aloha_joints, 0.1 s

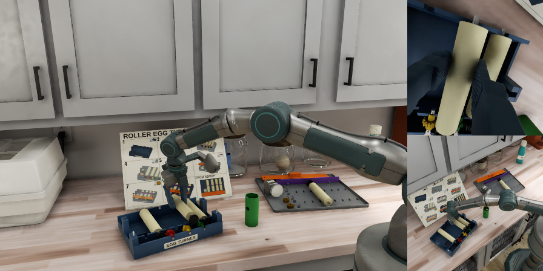R joints -28 67 47 -13 64 -144, 730 307 81, 13 -17 -98, -7 -98 16, 34. Torso joints 416. Base. Camera -284 816 648, 83 -50 -26, -52 -85 -2
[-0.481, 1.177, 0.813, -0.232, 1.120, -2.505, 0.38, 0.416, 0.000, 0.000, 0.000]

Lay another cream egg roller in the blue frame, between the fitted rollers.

[-0.479, 1.173, 0.820, -0.231, 1.117, -2.506, 0.00, 0.416, 0.000, 0.000, 0.000]
